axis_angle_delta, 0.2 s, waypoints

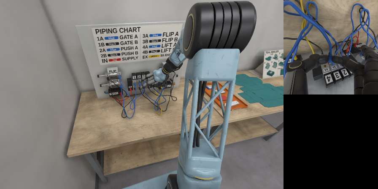R 737 -111 196, 37 35 -86, 0 93 37, 6, tips 0 -17 159, 30 95 177, 0 12 161, -30 94 177. Base. Head -16 40. Camera 22 180 751, 74 -21 -64, -28 -96 0

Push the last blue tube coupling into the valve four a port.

position: 2.5 -0.1 -2.5; rotation: -0.06 -0.15 -0.99 2.4; gripper: 0.0; thumb: 0.0 1.6 -1.1; index: 0.0 -0.1 0.0; middle: 0.0 -2.7 -2.0; ring: 0.0 0.0 0.0
base: 0.0 0.0 0.0
head: -0.5 0.2
